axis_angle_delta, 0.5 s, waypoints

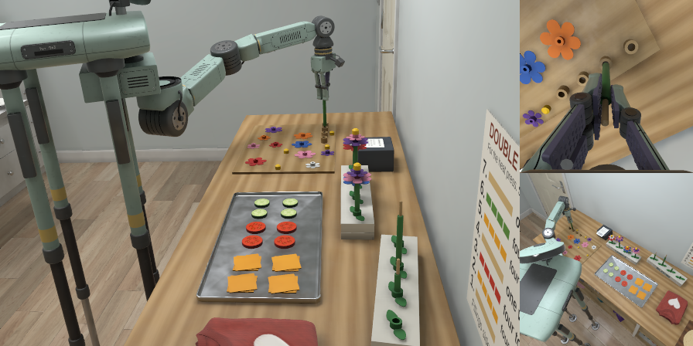R 825 272 954, 0 0 -100, 84 55 0, 9. Base. Camera 180 -1513 1479, 19 90 -40, 97 -24 -7

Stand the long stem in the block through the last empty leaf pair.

position: -2.9 -1.3 15.5; gripper: 0.6
base: 0.0 0.0 0.0
